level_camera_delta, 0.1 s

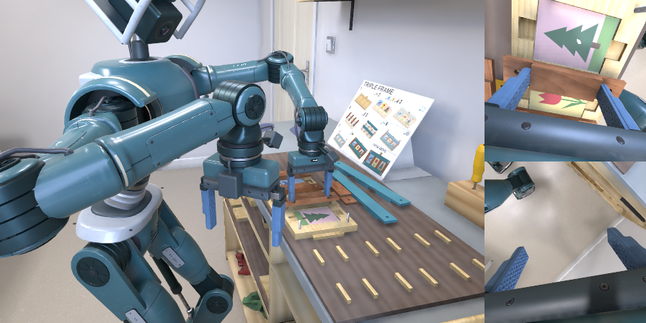R -7 321 518, 0 100 0, 89 0 -45, 110. L 170 446 887, 1 100 1, -98 1 -21, 90. Base. Camera 515, -1 36 93, 100 2 0

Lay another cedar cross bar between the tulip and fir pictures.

R500500500 L500507500499500499491 B500500500
